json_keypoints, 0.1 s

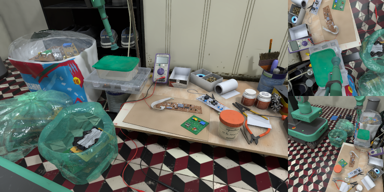R 758 29 372, 14 -15 -98, -99 -1 -14, 40. Camera 142 -387 621, 75 37 -55, 41 -91 -5
{"arm": {"points": [740.8, 46.6, 489.1, 787.9, 29.5, 376.0, 728.5, 28.8, 367.3]}}

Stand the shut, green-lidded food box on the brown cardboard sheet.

{"arm": {"points": [769.7, 55.3, 479.2, 811.3, 46.5, 363.1, 751.6, 46.8, 357.1]}}
